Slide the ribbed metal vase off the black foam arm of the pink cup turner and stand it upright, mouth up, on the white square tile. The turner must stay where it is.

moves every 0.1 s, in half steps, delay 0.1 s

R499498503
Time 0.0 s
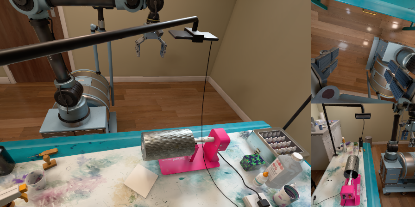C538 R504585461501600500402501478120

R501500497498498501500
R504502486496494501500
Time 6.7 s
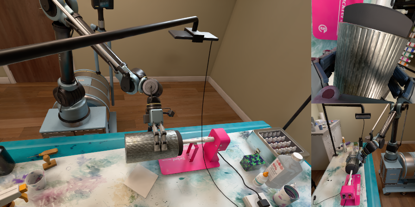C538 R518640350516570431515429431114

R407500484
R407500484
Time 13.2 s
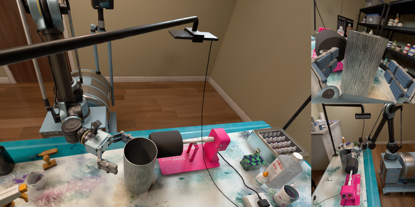C538 R487634337592500462462500408120

R440466528
R460472519
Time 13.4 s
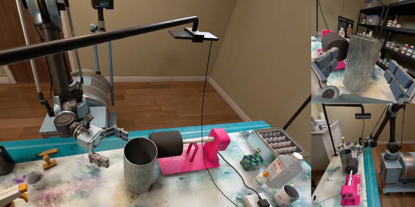C538 R481631340592500462462500408120

R475480513
R487488507
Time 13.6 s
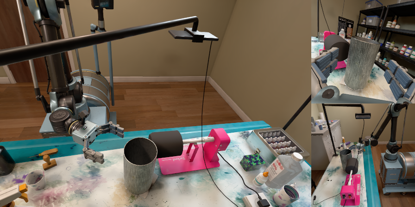C538 R477628341592500462462500408120

R495494504
hold
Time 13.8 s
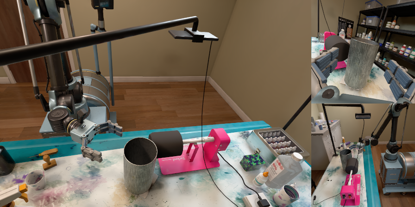C538 R477628342592500462462500408120

hold
hold
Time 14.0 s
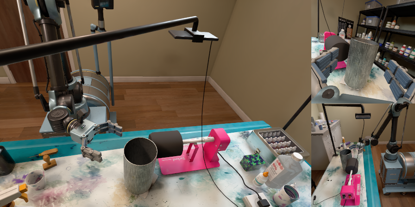C538 R477628342592500462462500408120

hold
hold
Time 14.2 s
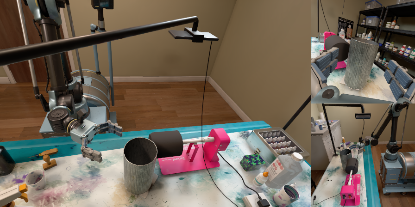C538 R477628342592500462462500408120

hold
hold
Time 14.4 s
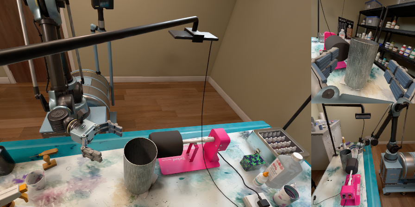C538 R477628342592500462462500408120

hold
hold
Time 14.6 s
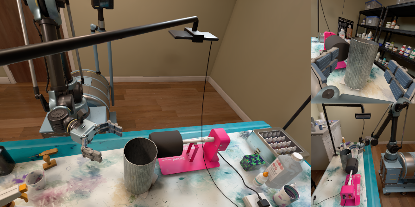C538 R477628342592500462462500408120

done
